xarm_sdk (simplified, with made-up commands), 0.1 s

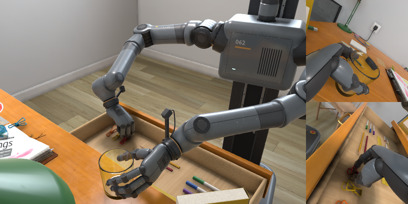R 434 -407 714, 0 1 -100, 32 95 1, 2, tips 17 33 123, 25 58 125, 6 44 67, -13 42 59. L 756 -217 888, 35 -87 -35, -93 -38 0, 81, tips 17 2 124, 28 -96 125, 6 -94 124, -17 -92 121. Camera 1176 106 1404, -76 -40 -51, -46 89 0
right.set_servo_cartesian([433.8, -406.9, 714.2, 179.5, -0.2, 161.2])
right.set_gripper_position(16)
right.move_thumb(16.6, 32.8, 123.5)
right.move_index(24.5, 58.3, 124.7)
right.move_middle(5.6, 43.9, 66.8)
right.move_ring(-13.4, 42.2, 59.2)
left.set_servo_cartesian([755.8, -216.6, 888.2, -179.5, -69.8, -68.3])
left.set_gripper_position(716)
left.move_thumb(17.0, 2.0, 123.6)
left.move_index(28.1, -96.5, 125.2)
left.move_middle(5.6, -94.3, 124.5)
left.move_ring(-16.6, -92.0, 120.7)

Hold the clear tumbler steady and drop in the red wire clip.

right.set_servo_cartesian([433.9, -406.9, 713.6, 179.5, -0.2, 161.2])
right.set_gripper_position(0)
right.move_thumb(17.7, 39.0, 121.4)
right.move_index(24.6, 53.0, 122.9)
right.move_middle(5.6, 44.9, 65.8)
right.move_ring(-13.3, 42.3, 59.1)
left.set_servo_cartesian([756.2, -216.6, 887.8, -179.7, -69.8, -68.1])
left.set_gripper_position(584)
left.move_thumb(16.9, -8.4, 124.7)
left.move_index(28.2, -91.8, 126.1)
left.move_middle(5.6, -91.1, 124.5)
left.move_ring(-16.7, -89.6, 120.9)
